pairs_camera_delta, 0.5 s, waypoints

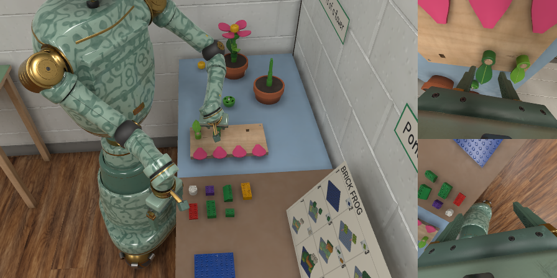R -126 221 1135, -1 67 74, -55 62 -56, 110. L 30 -52 1564, 10 23 97, -99 -6 11, 51. Base. Camera 1896, -3 -69 -72

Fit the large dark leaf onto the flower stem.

R: position x=+0 y=+0 z=+0 | L: position x=+3 y=+29 z=+29 rotation rx=-0.4 ry=+0.6 rz=+0.1 | base forward=+0 left=+0 turn_left=+0.0
